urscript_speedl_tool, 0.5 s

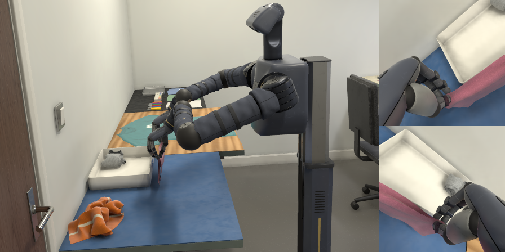R -162 601 2012, -5 100 0, -100 -5 0, 0, tips 16 37 123, 22 52 125, 4 53 125, -13 47 122, -28 50 109. L -162 601 1794, -5 100 0, 100 5 0, 0, tips 16 -38 124, 21 -53 125, 3 -51 124, -12 -47 122, -27 -49 109. Base. Camera 748, -1 26 97, 100 6 0

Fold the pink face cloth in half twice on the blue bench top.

speedl(in_tool([0.000, 0.001, -0.001, -0.01, 0.01, 0.00]), a=5) # right
rq_move(255) # right
set_thumb([0.000, 0.000, 0.000]) # right
set_index([0.000, 0.000, 0.000]) # right
set_middle([0.000, 0.000, 0.000]) # right
set_ring([0.000, 0.000, 0.000]) # right
set_little([0.000, 0.000, 0.000]) # right
speedl(in_tool([0.000, 0.000, 0.000, 0.00, 0.00, 0.00]), a=5) # left
rq_move(255) # left
set_thumb([0.000, 0.000, 0.000]) # left
set_index([0.000, 0.000, 0.000]) # left
set_middle([0.000, 0.000, 0.000]) # left
set_ring([0.000, 0.000, 0.000]) # left
set_little([0.000, 0.000, 0.000]) # left
set_base([0.000, 0.000, 0.000])
